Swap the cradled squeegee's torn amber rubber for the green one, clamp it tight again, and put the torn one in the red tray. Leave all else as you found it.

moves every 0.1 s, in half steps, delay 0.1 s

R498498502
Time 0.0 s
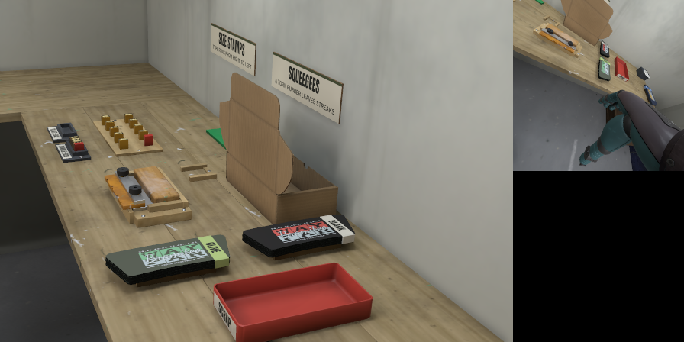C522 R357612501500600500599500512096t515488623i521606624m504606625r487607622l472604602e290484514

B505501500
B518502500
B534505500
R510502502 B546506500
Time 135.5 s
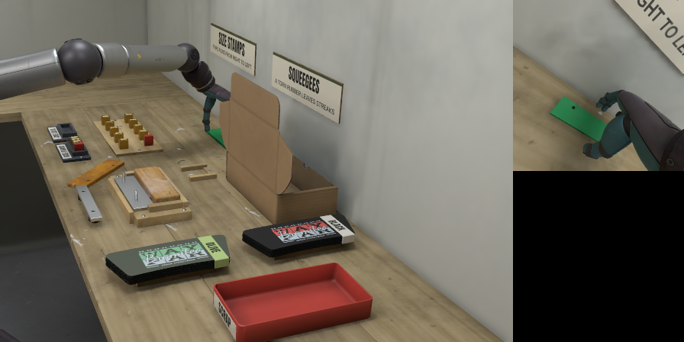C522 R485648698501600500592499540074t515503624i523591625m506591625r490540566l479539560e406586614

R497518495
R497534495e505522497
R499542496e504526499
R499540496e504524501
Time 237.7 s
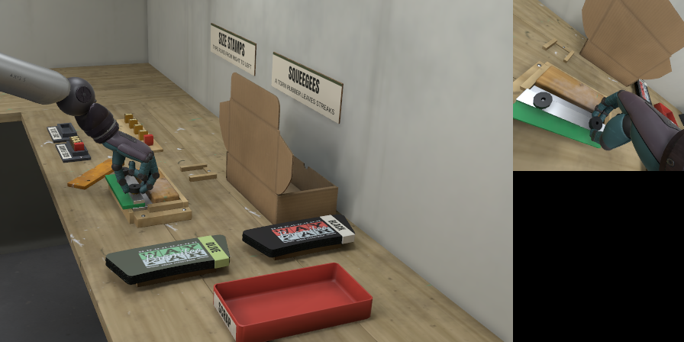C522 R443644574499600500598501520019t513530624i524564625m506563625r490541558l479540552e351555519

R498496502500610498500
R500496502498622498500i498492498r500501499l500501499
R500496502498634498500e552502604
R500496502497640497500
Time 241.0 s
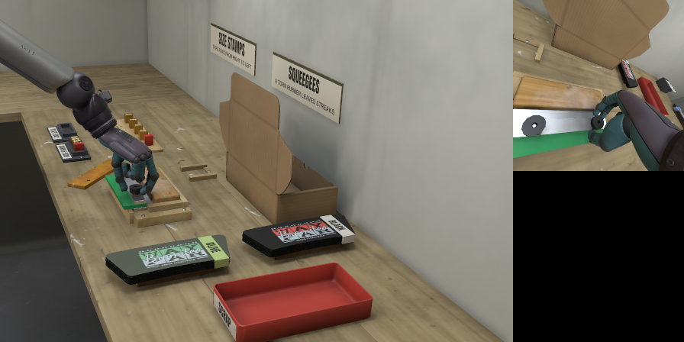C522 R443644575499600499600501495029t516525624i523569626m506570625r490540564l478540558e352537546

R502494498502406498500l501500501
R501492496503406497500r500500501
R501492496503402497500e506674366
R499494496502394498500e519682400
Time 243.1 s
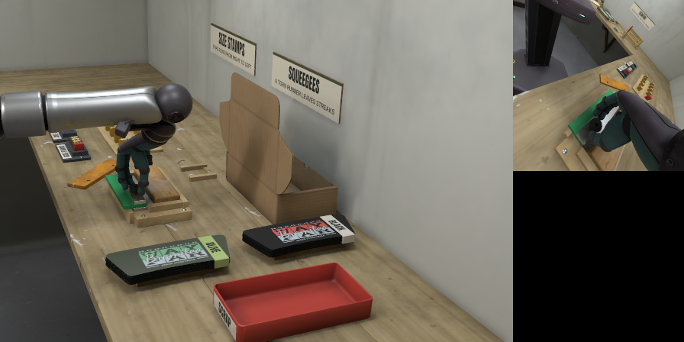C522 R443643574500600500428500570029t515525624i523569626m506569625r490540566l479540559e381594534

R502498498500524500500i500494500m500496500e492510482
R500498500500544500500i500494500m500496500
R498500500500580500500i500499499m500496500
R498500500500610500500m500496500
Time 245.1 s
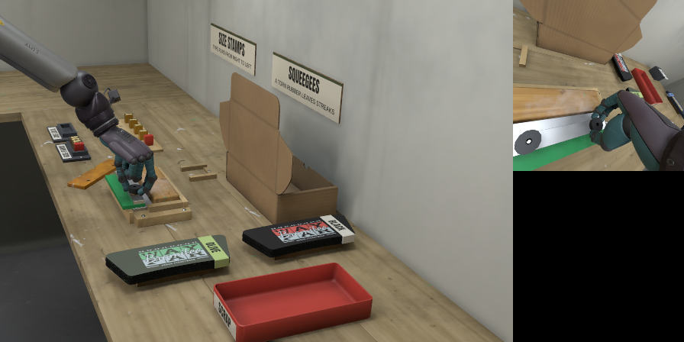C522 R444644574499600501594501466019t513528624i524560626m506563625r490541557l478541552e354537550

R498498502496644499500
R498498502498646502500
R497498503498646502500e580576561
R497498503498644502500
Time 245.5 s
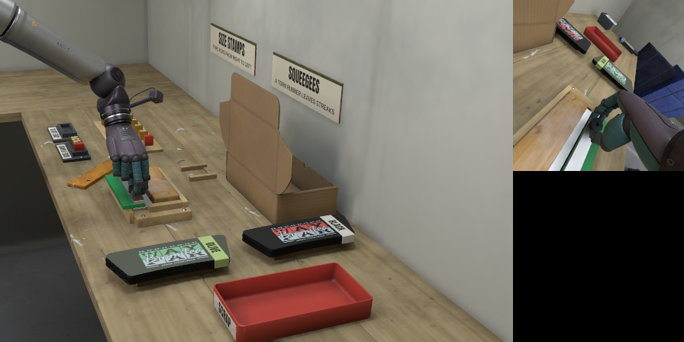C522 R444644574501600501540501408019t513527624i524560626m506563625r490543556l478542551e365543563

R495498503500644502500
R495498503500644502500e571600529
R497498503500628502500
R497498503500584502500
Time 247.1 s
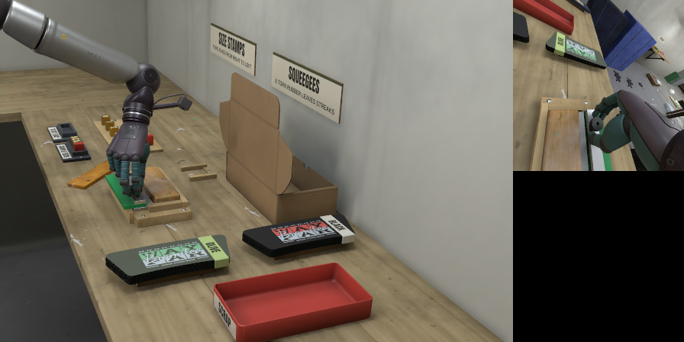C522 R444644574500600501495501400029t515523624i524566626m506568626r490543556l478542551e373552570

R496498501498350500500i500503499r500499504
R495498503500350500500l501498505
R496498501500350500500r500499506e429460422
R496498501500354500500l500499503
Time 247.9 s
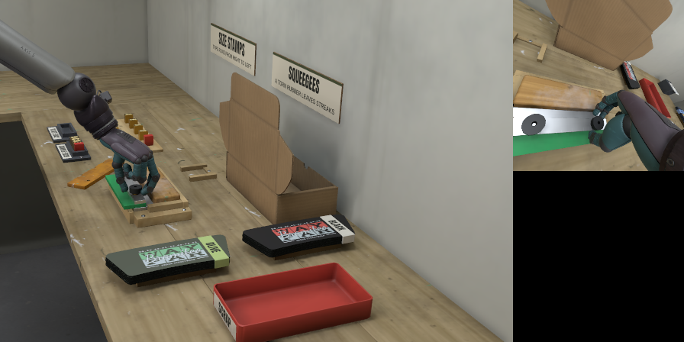C522 R443644575498600499600502498029t515525624i524569625m506569625r490540565l478539558e352538546

R503492495503408497500
R503492495503408497500
R501492494503402497500
R501494496502392498500e522684404
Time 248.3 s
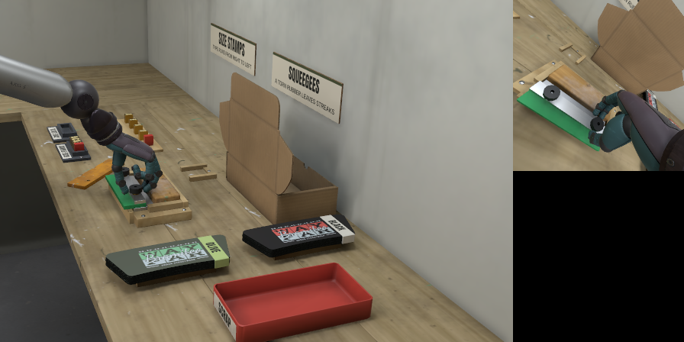C522 R443644575499600499587501549029t515525624i524569625m507569625r490540566l479539559e351556519

R498496498502382498500
R498498498502370500500
R498500500502360500500e587616540
R498500502502354500500
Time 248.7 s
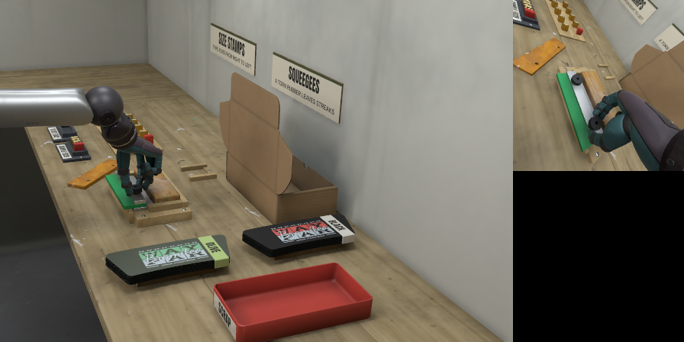C522 R444643574500600499537501593029t515525624i524569625m507569625r490540566l479539559e357584507

R497500503502350500500
R497498503500350500500e609530632
R497496505500360500500
R497496503500402502500
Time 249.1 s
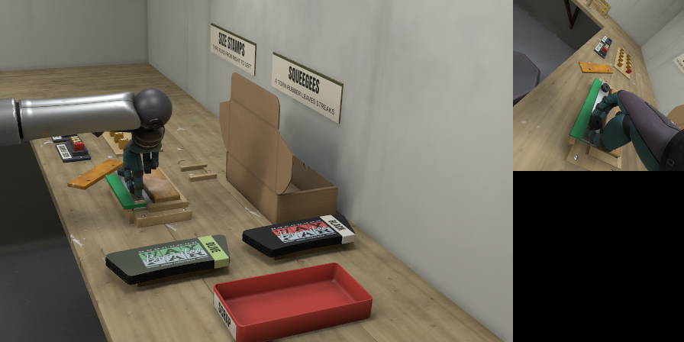C522 R444644574501600500455500589029t515525624i524569625m507569625r490540566l479539559e373595521

R495496503500446502500
hold
R498496500
hold
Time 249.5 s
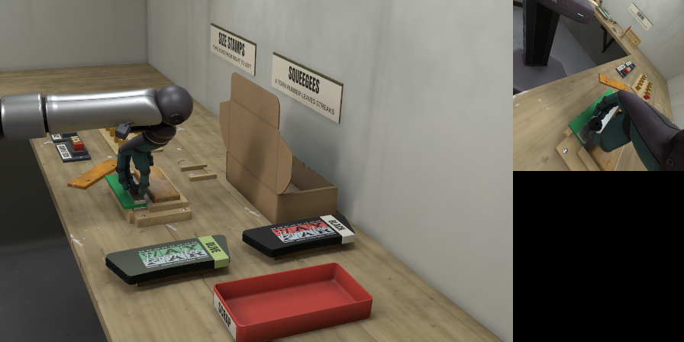C522 R443644574500600501429499570029t515525624i524569625m507569625r490540566l479539559e381595534

hold
hold
hold
R500500500498502500500t500504500i500496500m500496500
R500500502498508500500
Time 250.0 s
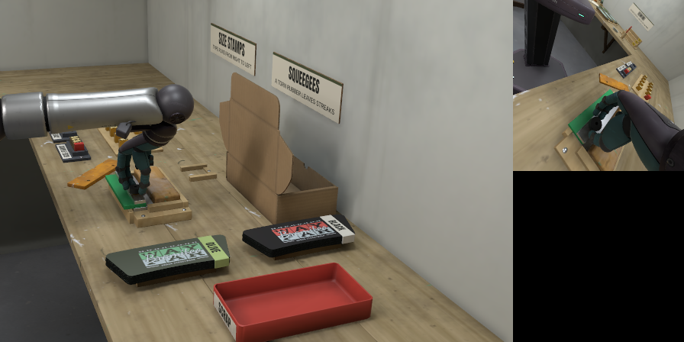C522 R444643574500600500428500570029t515525624i524569625m507569625r490540566l479539559e382595535

R500498502498524500500t500504500i500496500m500496500
R498498500498544500500t500499500i500496500m500496500
R498498500498578498500i500501500m500496500e451502419
R498498500500610498500t500501500i499499500m499500500
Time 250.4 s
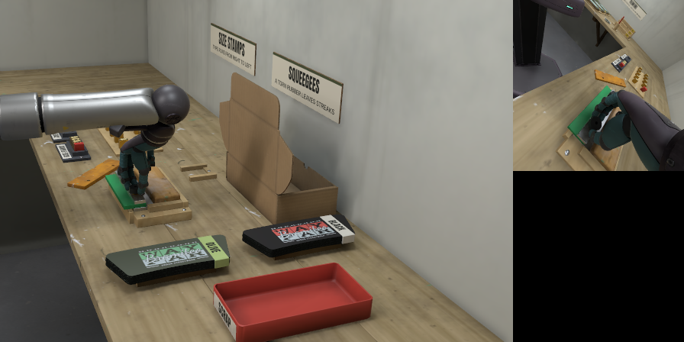C522 R444644575500600499441501580023t515527624i524565626m507564625r490540566l479539559e380595532

R498498500502632498500t501507499i499497499m500499499r500500499l500500499
R496498499502642498500t501513497i499494498m500496498r500500497l500500497e396464390
R496498501502644498500t502514496i499493498m500494497
R496496501503642497500i499493498r500500497l501500497e405408441
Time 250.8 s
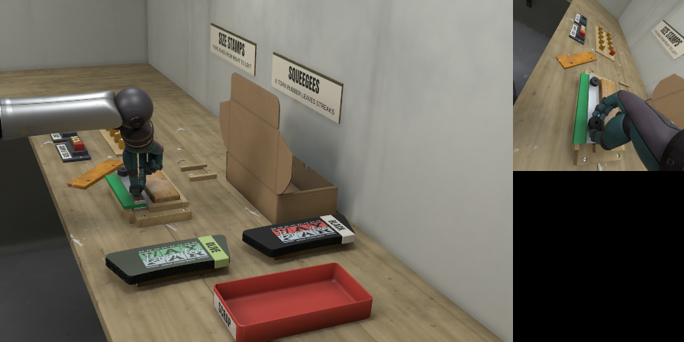C522 R444644574500600498499502600021t514529624i524565625m506564625r490540565l479539558e367592514

R495496503503632497500i499492498m499494498r500500497
R497496503503620495500l501501498
R497498503503610497500r500500497l500501498
R497498503503602497500e482328607
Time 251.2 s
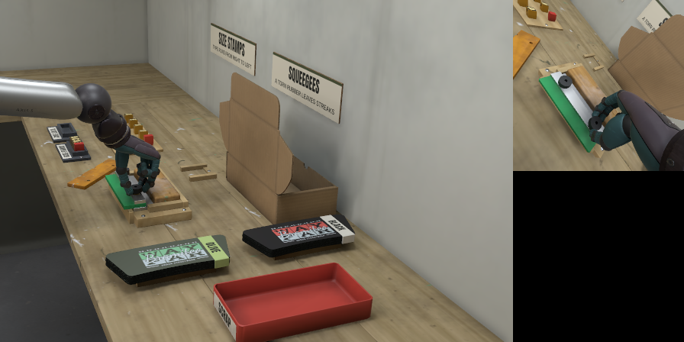C522 R444644574499600498575502566019t514529624i524564625m506563624r490540561l479540555e353574508

R497498503501596496500t504514497i499494499m500496499r500501497l500500498
R497498503501594496500e502356664
R497496503500596498500r500501498l500501498
R498496502500598498500
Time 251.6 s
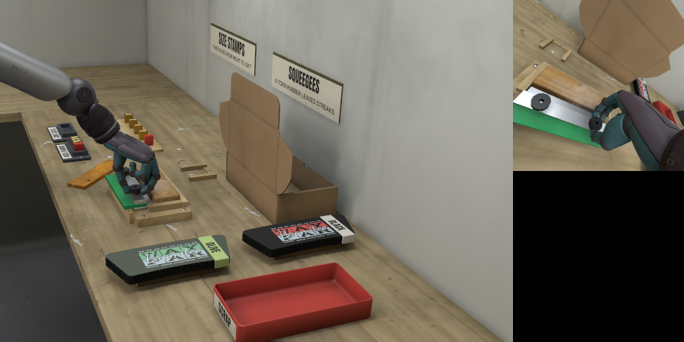C522 R444644574499600499599501517019t513529624i524564625m506563625r490541558l479540552e351547528

R500496502498604498500e522456630
R502496502498618498500i499493498m500495498r500501499
R502496502497632497500
R502496502497640497500e564530586
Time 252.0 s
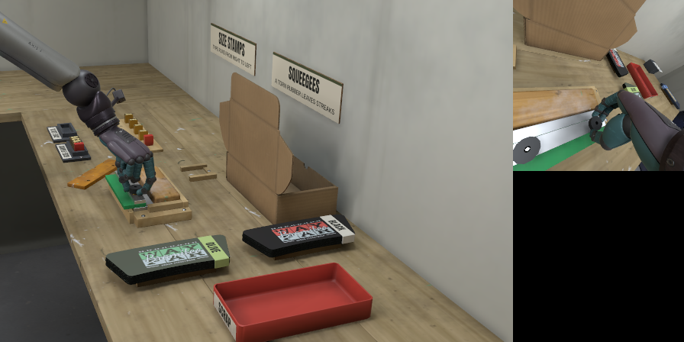C522 R443644574499600501590502457019t513529624i524564625m506563625r490542557l478541551e354537551

R502496502497644497500t505514496i499494498r499501499
R502498502497644497500e579564565
R502498502496644499500
R500498502498644500500t507515496
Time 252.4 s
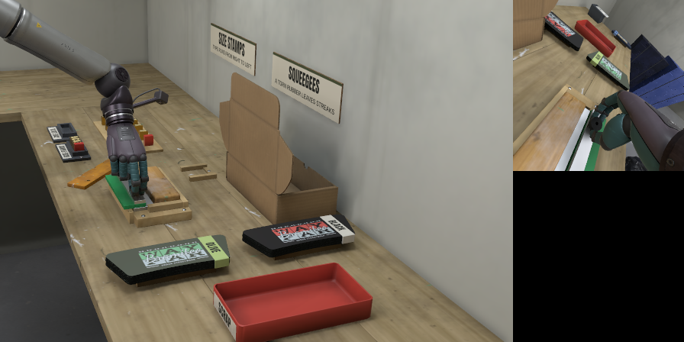C522 R444644574501600500530500405020t512528624i523563625m506562625r490543556l478541551e365543564

R500498502498644500500e575596540
R500498502500644500500
R500498502500626502500
R500496500500584502500
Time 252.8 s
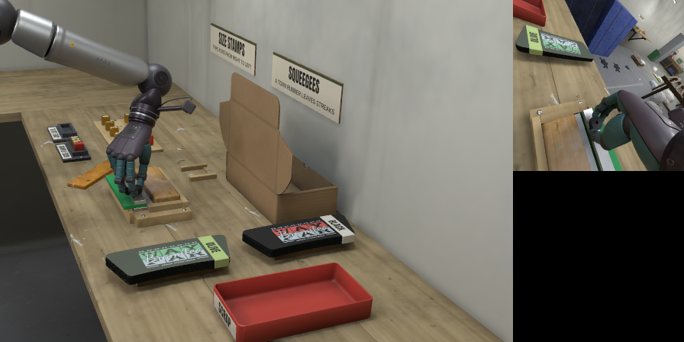C522 R444644574501600500450500413019t514529624i524564625m506563625r490543556l478541551e377557571

hold
Ri499491498
hold
hold
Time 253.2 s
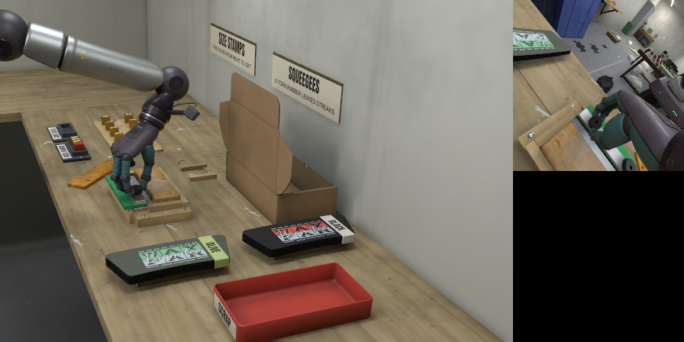C522 R444644575500600499429499429019t516530624i524565626m506563625r490543556l478541551e381564572

Rt502511497i498492497m500496498
R500498498502490500500t501504499i499497499m500498499
R500498498502450500500t500499500i500501500m500501500
R500498498500404500500t500497500i501503500m500503500e463436492
R500496500500370502500t500496500i500503500m500504500
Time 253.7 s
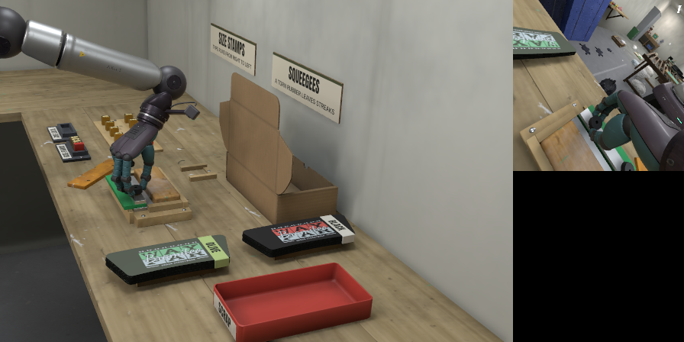C522 R444644575500600499435500424021t515529624i524566626m506564625r490543556l478541551e380563572

R498496500500356502500e433408468
R498496502500350502500
R496498501500350502500i500501500r500498502l500499502e422418447
R495498503500350500500r500498506l500498505
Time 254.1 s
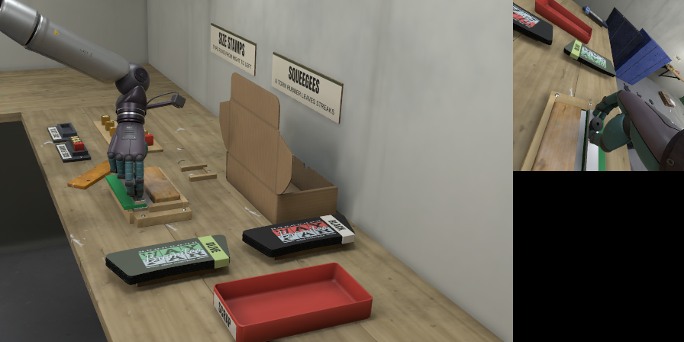C522 R444644574500600500516500401028t515525624i524569626m506568625r490543556l478541551e370548568

R495498503500350500500m501501500r500500505l500499504e424444429
R496498501500350500500i500499500r500500503
R496498501500354500500r500500502l501500502
R496498501500368500500r500500502e455500400
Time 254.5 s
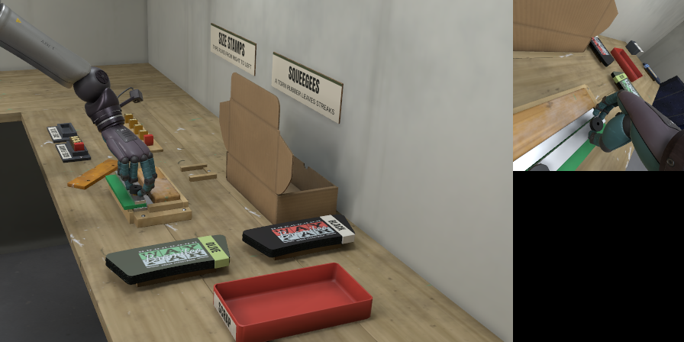C522 R444644574499600500579500439029t515525624i524569626m506569625r490541561l478540555e358538557

R496498499500386498500r500500502e471530374
R498498498500398498500r500500502l500500502
R501496496502406498500r500500502e487598333
R503494497502408498500
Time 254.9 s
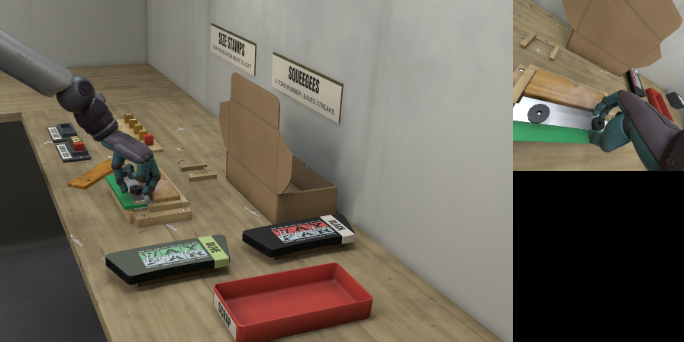C522 R443644575499600498599502512029t515525624i524569626m507569625r490541564l478540558e352541538

R503494497502408498500r500499501l501500501
R501492496502402498500r500499501
R501494496502392498500e521684406
R498496498502382500500
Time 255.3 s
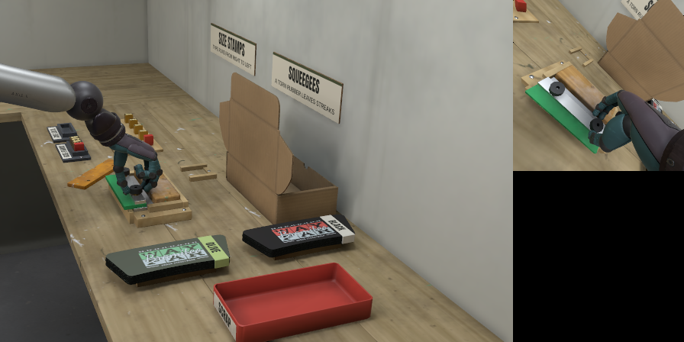C522 R444644575499600498579502561029t515525624i524569626m507569625r490540566l479539559e352563513

R498498498502370500500
R498500500502360500500e589618541
R498502502502352500500
R497502503502350502500
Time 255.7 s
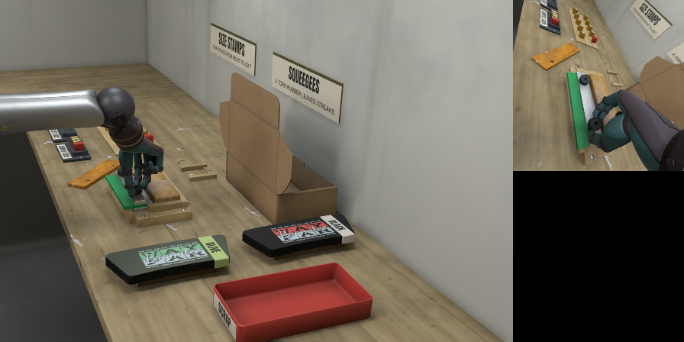C522 R444643574500600498517501598029t515525624i524568626m507569625r490540566l479539559e361588509

R497500503500348502500e613530636
R495498505500360502500
R495496505500402502500
hold
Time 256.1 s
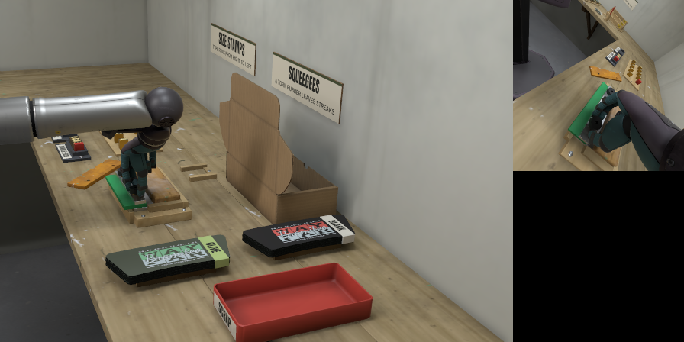C522 R444644574501600500440501580029t515525624i524568626m507569625r490540566l479539559e378596527

R498496502498480502500
hold
hold
R498498500
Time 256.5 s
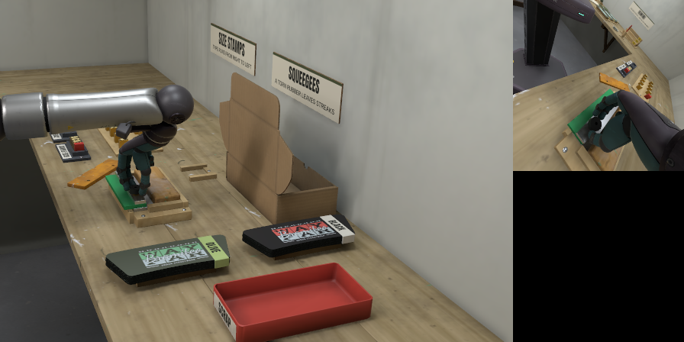C522 R444644575500600500429500570029t515525624i524569626m507569625r490540566l479539559e382595535

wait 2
Rt500504500i500494499m500496500
R497498497500502500500i500494499
Rt500499500i500495500m500496500
R497498497500504500500i500501500m500496500
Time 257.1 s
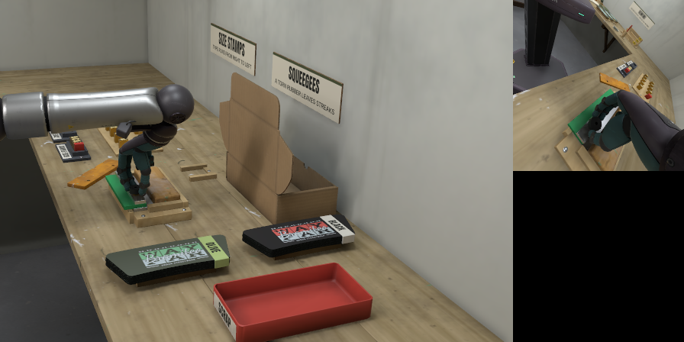C522 R444644574500600500429500570024t515526624i524564625m507566625r490540566l479539559e382595535

R498498500500512500500m500496500
R498498500500528500500m500498500
R498498500500568498500t500504500i500497500
R498498498500606498500t501508499i499495500m499498499r500500497l500500498e430496394
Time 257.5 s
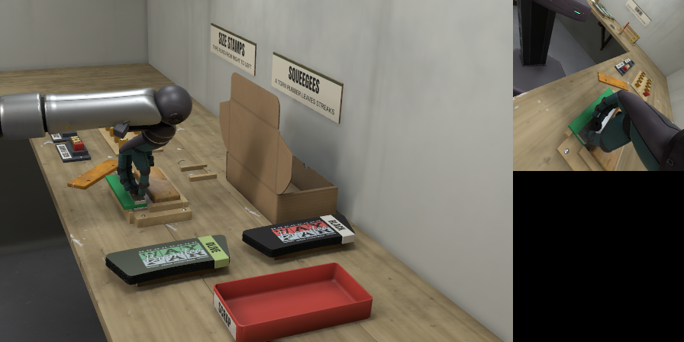C522 R444644574500600500433500575025t515525624i524565625m507563625r490540566l479539559e381595533

R498498498500636498500t501508498i499495499m499497498
R498496500502648498500m500495498r500500497l501500497e392472381
R498496500502650498500m500495498r500500497
R498496500503648497500t500505499l501501498e402414435
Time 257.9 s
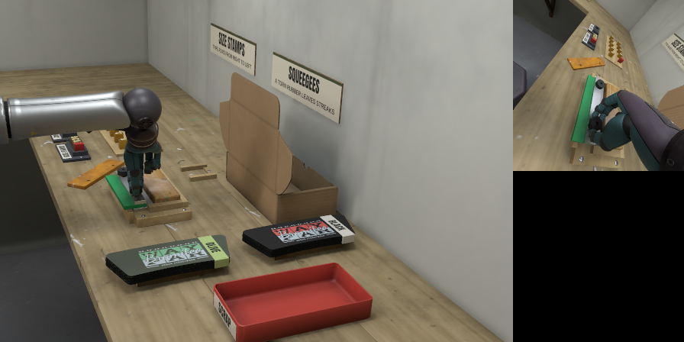C522 R444644574500600498494502600021t515528624i524564625m506564625r490540563l479540557e367592515

R498496500503636497500r500500497l500500498
R496496501503622495500l500500498
R496498501503612497500r500501497l500500498
R496498501503602497500e478328598
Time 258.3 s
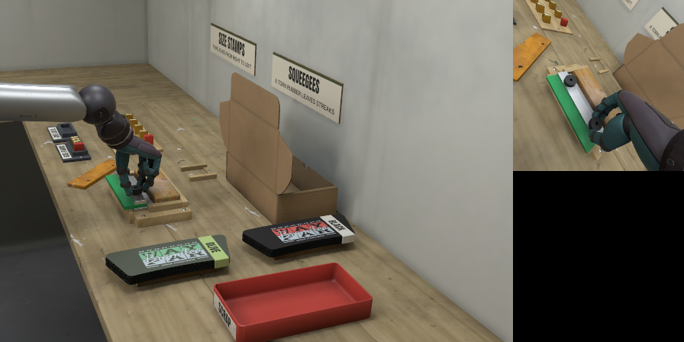C522 R444644574499600498567502574021t515527624i524563625m506564625r490540560l479540554e354575508

R496498499502596498500r500501498l500501498
R496498499500594498500e500352660
R496496499500596498500
R498496500498598498500t502506499r500501499l500501499e513414659
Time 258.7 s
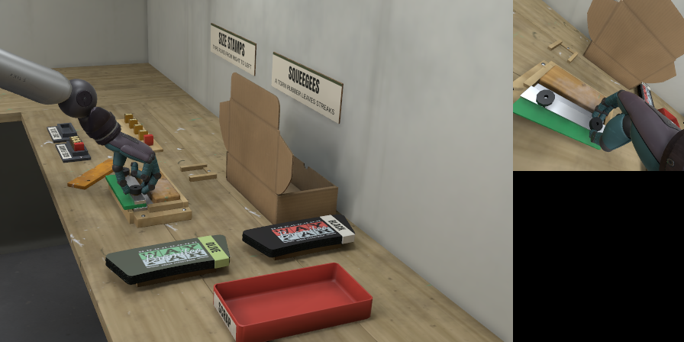C522 R444644574499600500597501526021t514528624i523563625m506564625r490541557l478541552e351548526

R498494498498602498500
R500494498498614498500
R500494498498630498500r499501499e548504597
R500494500497642497500
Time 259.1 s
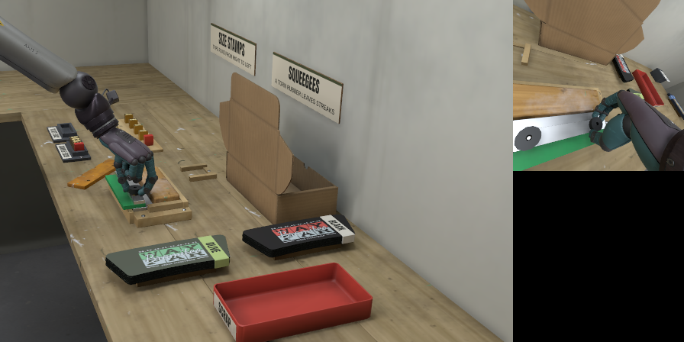C522 R444644574499600501595501469021t514527624i523563625m506564625r490542556l478542551e354537550

R500496500497650497500
R498496502496652499500t502508498i500496499r500501500e582564572
R496496501498654500500
R496496501498654502500
